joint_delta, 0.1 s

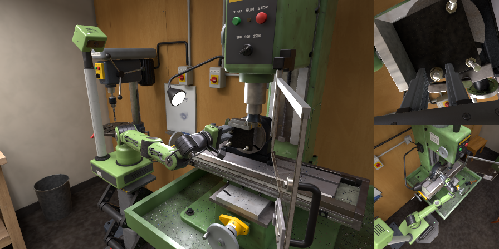R joints -69 -83 -101 20 -55 75 -109, 133 -575 387, 99 -17 1, 4 20 -98, 29. Torso joints 246. Camera -621 -1016 695, 71 63 -30, 66 -75 -2

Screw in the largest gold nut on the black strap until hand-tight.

R501499500501498500501471
